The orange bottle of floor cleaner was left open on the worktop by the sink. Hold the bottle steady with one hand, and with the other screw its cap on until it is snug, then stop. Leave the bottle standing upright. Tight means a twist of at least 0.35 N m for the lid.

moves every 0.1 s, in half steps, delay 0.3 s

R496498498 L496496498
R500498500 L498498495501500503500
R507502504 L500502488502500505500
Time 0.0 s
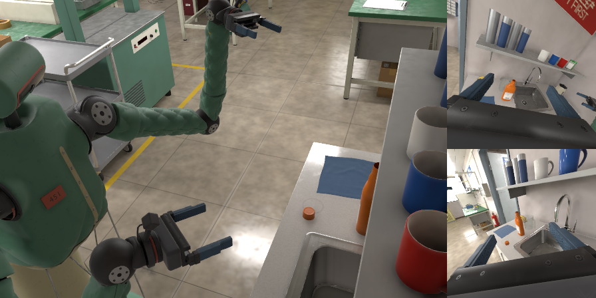C537 R486657393587509548548493413110e386758325 L525617549570512430432484429110e462731608

R519508508500498500500 L506510476504500514500
R532516513499496502500 L514518462506500522500
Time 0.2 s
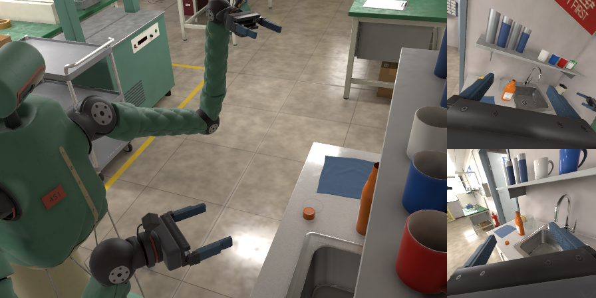C537 R486657393587509548548493413110e386758325 L526618549570512430432483429110e462731608

R548522521500494504500 L520530447511500531500
R564530528500492504500 L524542431515498540500
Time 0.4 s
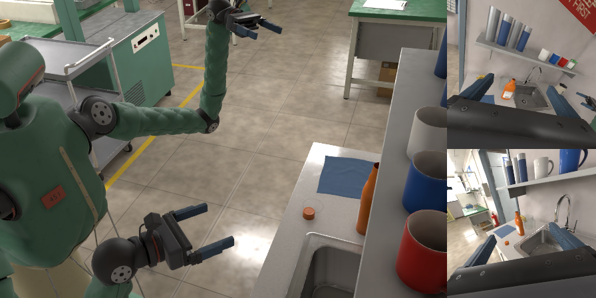C537 R488658393587509548548493413110e387758326 L526618548570514430432482429110e461731608

R578538536498490504500 L531554419515494547500e506420540
R588544539498490504500 L533564411515492552460e517410527
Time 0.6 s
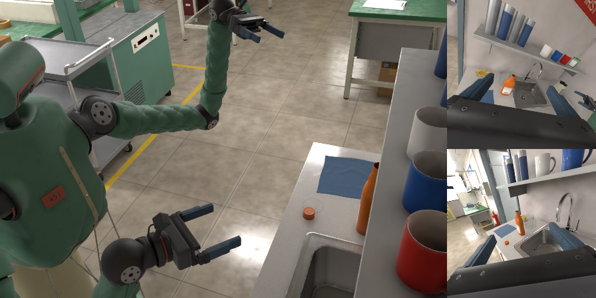C537 R493661396586511550551494414110e389759328 L529622542567525431435476428110e461724613

R597548544499490506500 L537578404518490555500e532416508
R600550546499490506500 L535584407517486553500e551438478
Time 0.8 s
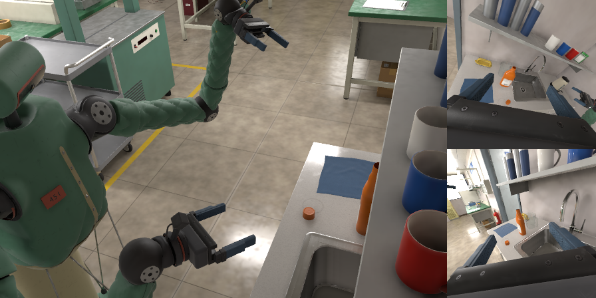C537 R501665399584512553554494416110e393759331 L532628534563540433440470426110e462716617

R601552548499488506500 L534590409516484550500e563470452
R600554550497488505500 L532596413514482544500e567498432
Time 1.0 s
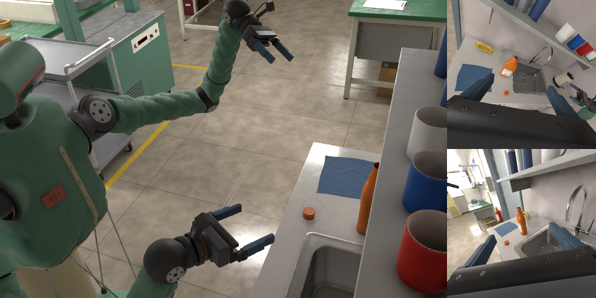C537 R509669403582513555556494417110e395759333 L535633527558551437447465423097e463711618

R598552549497490505500 L528598420513482539500
R597554553497490505500 L524602422512480536500e544510444
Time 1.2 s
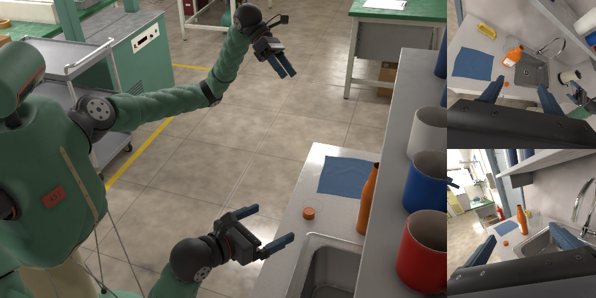C537 R520674408580516558560495420110e400759337 L540643517550566444458461418070e467703617

R596554555497488505500 L523608428510478533500e531504460
R593554555497488505500 L523610437507476529500e523520462
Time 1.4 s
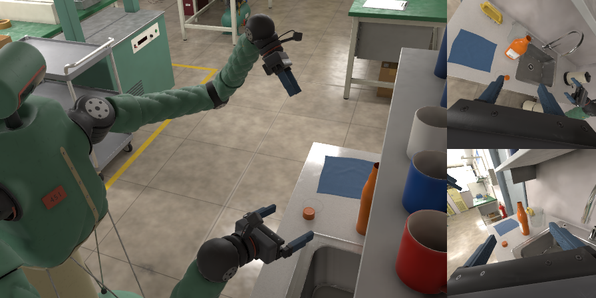C537 R533682414576519562564496423110e408758343 L544656507541577452473460413070e476703608

R592558557496490507500 L520616443504476525500
R591558559497490505500e561478563 L518618446501476523500
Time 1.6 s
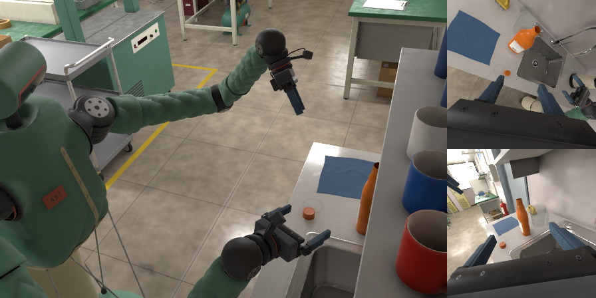C537 R544687420573521565567497426110e413756348 L547668500535584458485461409070e479703605

R590562561497490505500e561478568 L517622452502476522500
R586560563497490505500e560474569 L514622462505474521500
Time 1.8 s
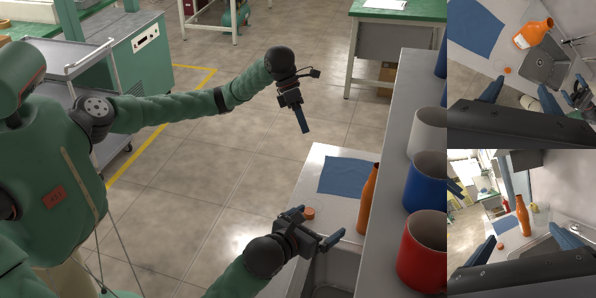C537 R554694426570523568570497429110e419754353 L550680494530588462496461408070e481706601

R578556561497490505500e557470567 L508618468513476523500
R570556559497490505500e552470567 L502614476521476525500e516514466
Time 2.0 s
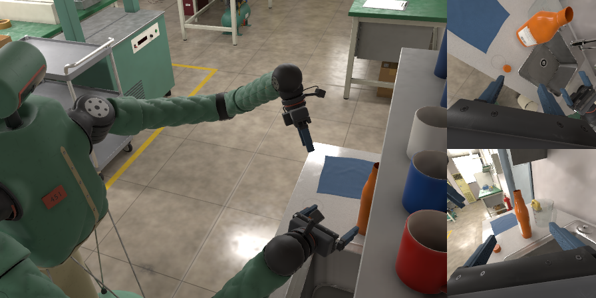C537 R561699431567525570572498431110e422753356 L551690490527589464505461408070e481709599

R559552555495492504500 L501602482525480525500e525480475
R548544549496494503500 L499586490528482524500e530456482
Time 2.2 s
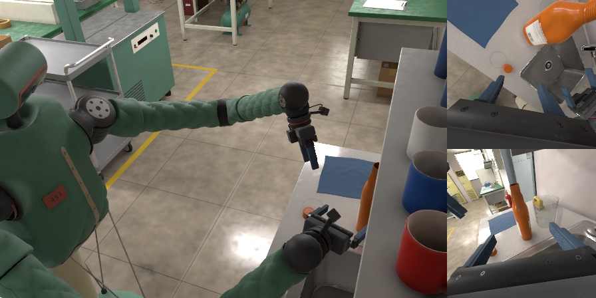C537 R572707439563527573576499435110e430749365 L553706486521593470519466408070e482716594

R537534541499496502500 L496568495527484522500e530460478
R526530532499496502500 L496552498523486517500e528468474
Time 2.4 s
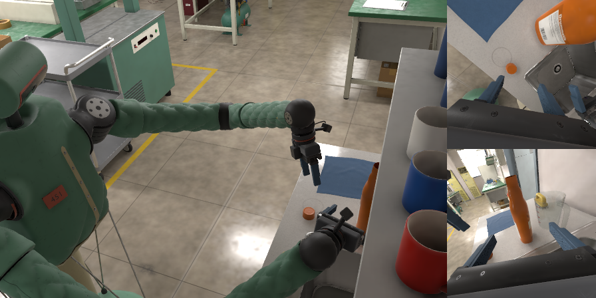C537 R578712444560529574578500437110e432748368 L553715484516596478527474407070e483716592

R515520522 L496536498516492513500e521478478
R509508516499498502500 L496520500511494508500e517482482
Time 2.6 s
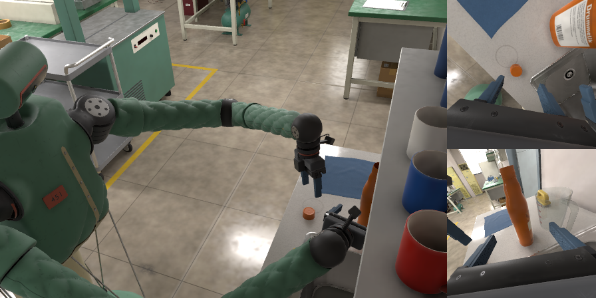C537 R583716449559530575579499439110e436745373 L554724483508599488534486407070e486712591

R502502508 L496508500e510492485
R499498502
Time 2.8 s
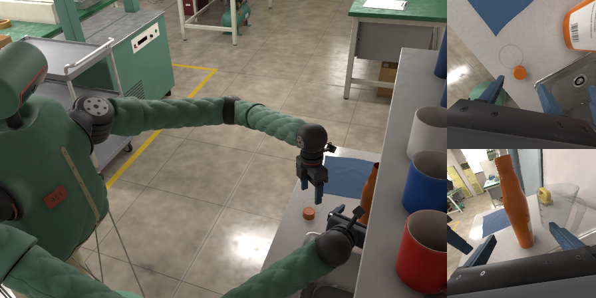C537 R585720452557531576580500440110e438744377 L554729483503600496539495408070e488708590

L496498498500500500500
hold
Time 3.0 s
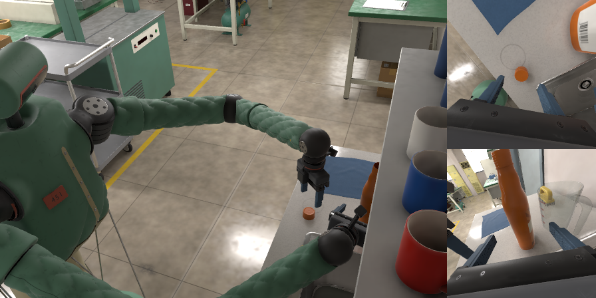C537 R586721454556531576580500441110e439744379 L553731483500600500541500409070e489705589

L498498499
hold
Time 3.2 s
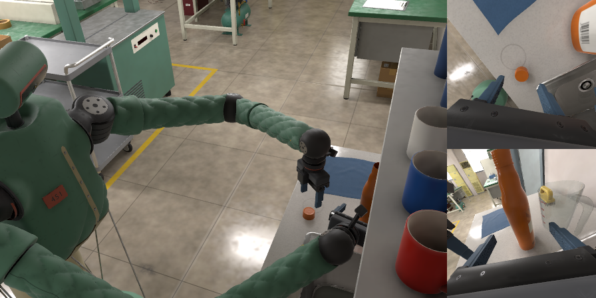C537 R586721454556531576580500440110e439743379 L553732483500600500541500409070e490705589

R496494498
R494492499 L496494498
R494490499 L495494497
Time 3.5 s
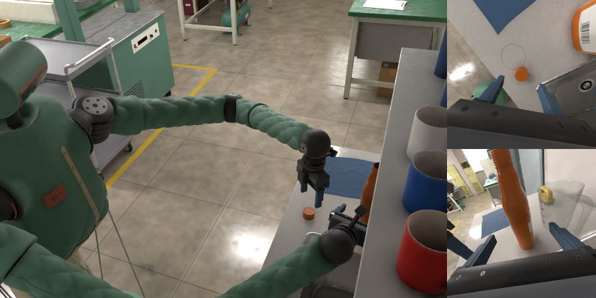C537 R587721454557531576580500440110e439743379 L554732483500600500541500409070e490705589

hold
hold
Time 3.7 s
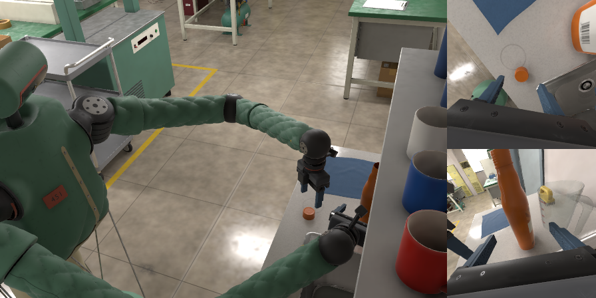C537 R587721454557531576580500440110e439743379 L554732483500600500541500409070e490705589

hold
R504504509498500499484
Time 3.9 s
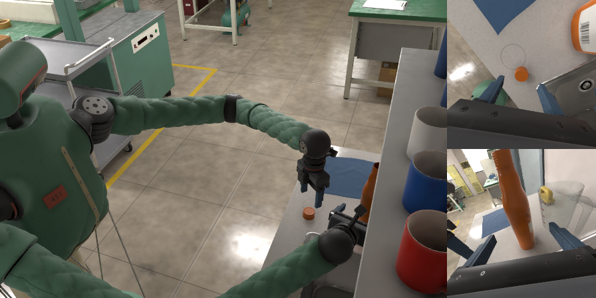C537 R586721454557531576580500440110e439743379 L553732483500600500541500409070e490705588

R513510523 L497498501
R525516538 L496512500
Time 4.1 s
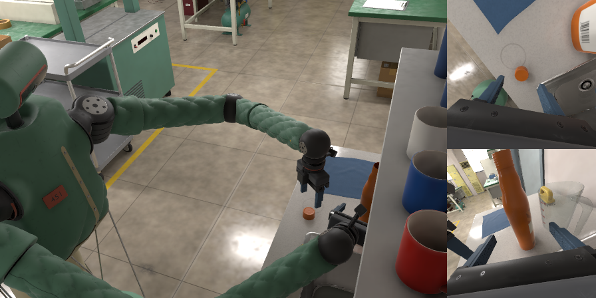C537 R586720454557531576580500440110e439743379 L553732483500600500541500409070e490705588

R532518550 L494530499502500501500
R537520554 L495548497
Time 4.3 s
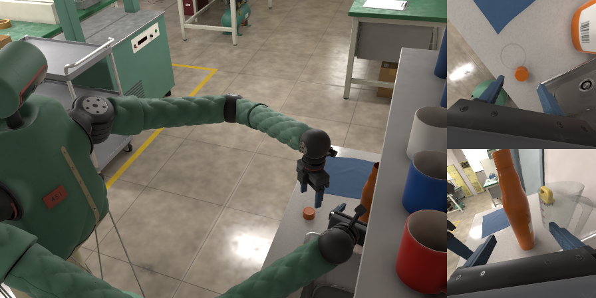C537 R587722455557532576580500440104e440743381 L553732483500600500541500409070e490705589

R535518553 L497558496500500500490
R530514541 L498554499
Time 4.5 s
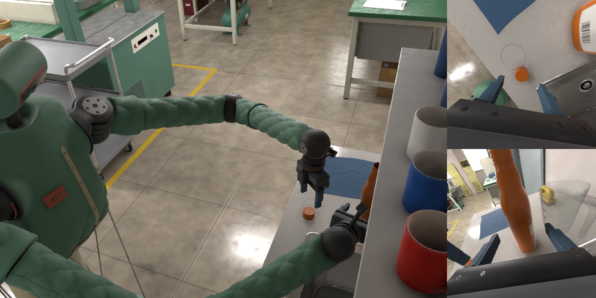C537 R589723458556532576580500441094e441742383 L553733483500600500541500409070e489705589

R521510532 L496546500501500498485
R514506521 L496530498
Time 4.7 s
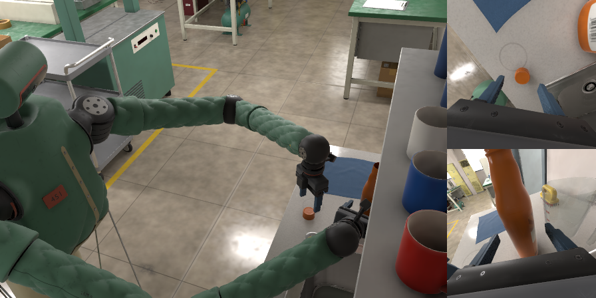C537 R593726464556532576580500441094e444739388 L553738483499600501541501409070e489707589

R505500512500502500460 L496518498500500500460
R500496504500500500460 L498506499500500500460
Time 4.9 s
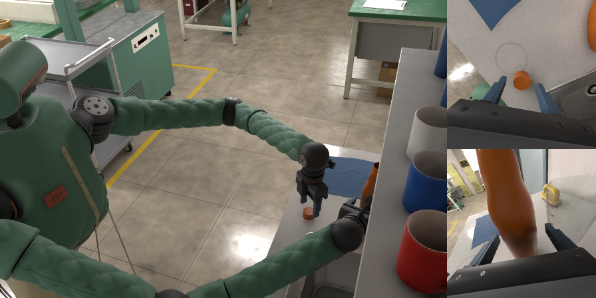C537 R597728469556532576580500441094e446737393 L553744483499600500541500409060e488709589

R497496501500500500460 L498500499500500500462
R498496499500500500460
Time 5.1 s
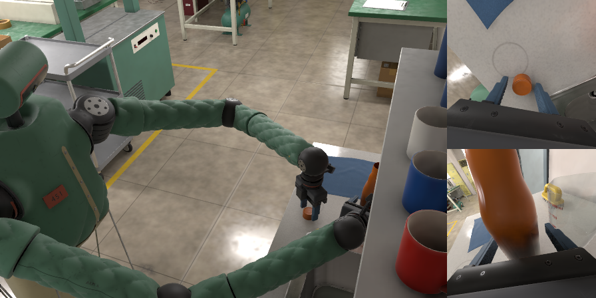C537 R599729471556532576580500441094e448735395 L553748483500600501540501409055e487710589

R498498499500500500460
R498498499500500500490
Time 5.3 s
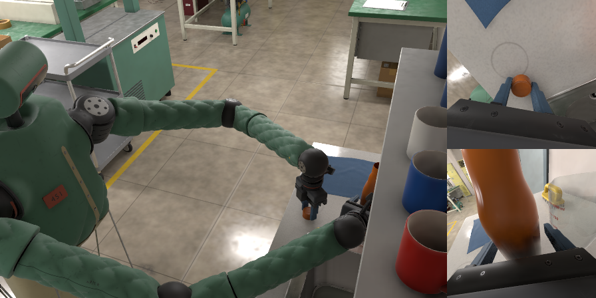C537 R599729472556532576580500441069e448735396 L553749483500600501541501409038e487711589

R498498499500500500490 L497498501
R496498498500500500490 L497484501
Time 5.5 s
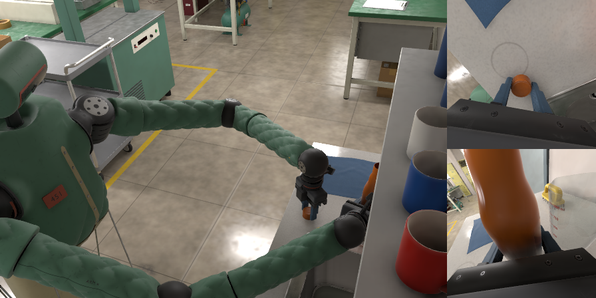C537 R599729472557532576580500440061e448735396 L553749483500600500541500409038e487711589

L498462499500496500500
L499424497500478500500
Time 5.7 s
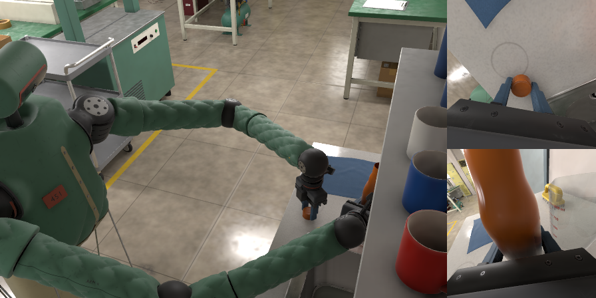C537 R600729472557532576580500440061e448734396 L553749483500600500541501409038e487711589

L500394496500462500500e523458487
L503380495500454500500e527440488
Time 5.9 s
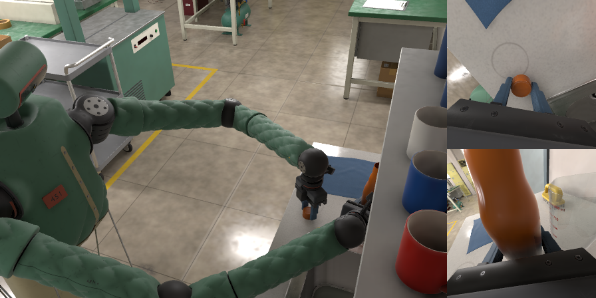C537 R600729472557532576580500441061e448734396 L553747483500600500541500409038e488710589

R496498498 L506380494500452500500e527446480
L508382493500450500500
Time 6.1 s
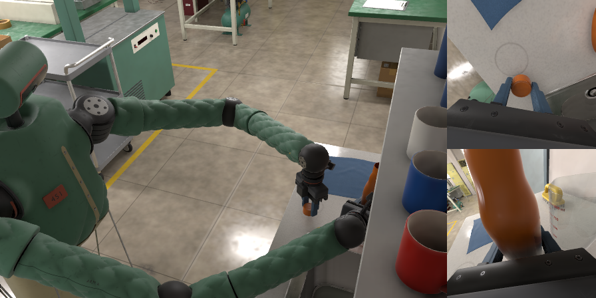C537 R600729472557532576580500441061e448735396 L553742483500600500546500411038e488709589

L515374490500448500500
R487494502 L523368487500446500500
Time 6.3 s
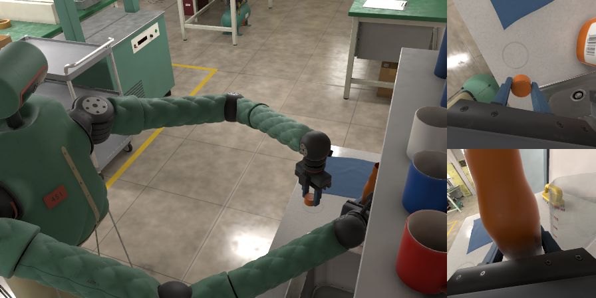C537 R600729472557532576580500441061e448735396 L554727482500600500563500423038e492699588

R473488508e495512509 L529372484502446501500
R447484521e483532502 L536382481502448501500e536448442
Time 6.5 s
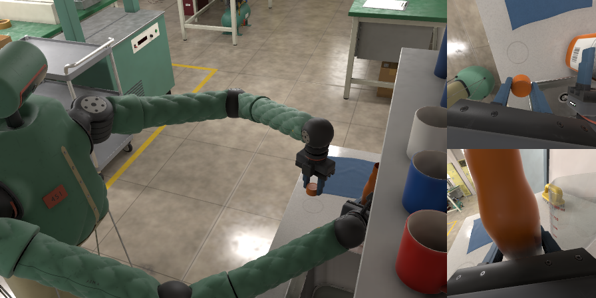C537 R600729472556532576580500441061e448734396 L555718482500600500573500432038e493697586

R422484535 L538398477501454498500e533432448
R408488539 L539422478501462498500e526430457
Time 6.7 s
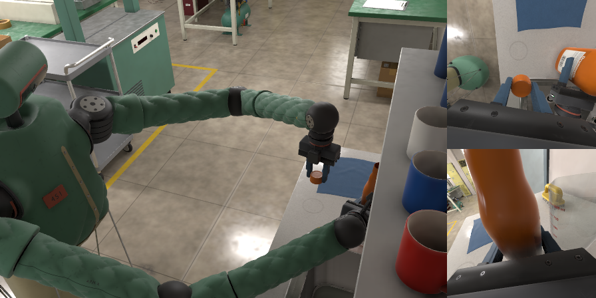C537 R598729473557532576580500440061e447737395 L558702480500600500587500451038e498691579

R409496537 L540446476501470498500e519442460
R429502530 L537470482498482499500e516454467
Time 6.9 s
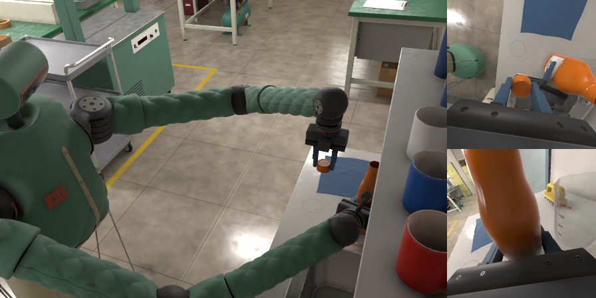C537 R595728474556532576580500440061e445739395 L561693479499600500594501465038e500688576

R454508521 L527486488498492499500e512472474
R476508510 L515498494e508492481
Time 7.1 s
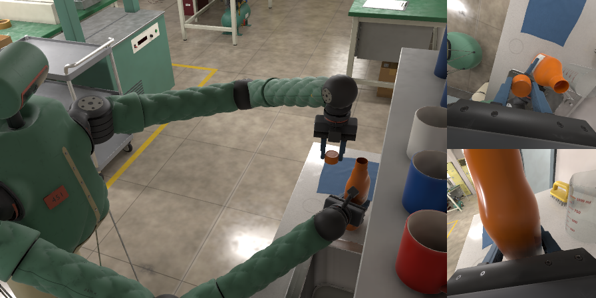C537 R583728479557532576580500440061e438748392 L567683476499600501598501481038e503677571

L505496496501500498500e505494487
Le504502489
